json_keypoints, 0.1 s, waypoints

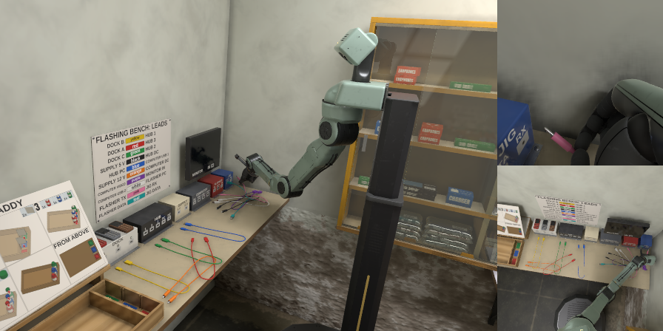R 644 -524 41, 49 -7 -87, -15 -99 0, 0, tips 22 45 129, 25 62 131, 8 54 76, -14 51 68. Base. Camera -84 1369 817, 33 -89 -31, -93 -37 7
{"arm": {"points": [585.9, -515.3, 145.4, 645.7, -513.7, 41.0, 642.8, -533.4, 40.9], "thumb": [22.1, 44.8, 129.0], "index": [25.2, 61.5, 131.2], "middle": [7.9, 53.7, 76.2], "ring": [-13.6, 51.4, 67.5]}, "base": [0.0, 0.0, 0.000]}

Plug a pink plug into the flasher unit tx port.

{"arm": {"points": [580.6, -515.9, 145.6, 640.5, -513.9, 41.2, 637.5, -534.4, 41.1], "thumb": [22.9, 48.9, 126.9], "index": [26.2, 55.6, 127.6], "middle": [7.9, 53.2, 76.8], "ring": [-13.6, 51.4, 68.6]}, "base": [3.4, 0.0, -0.002]}
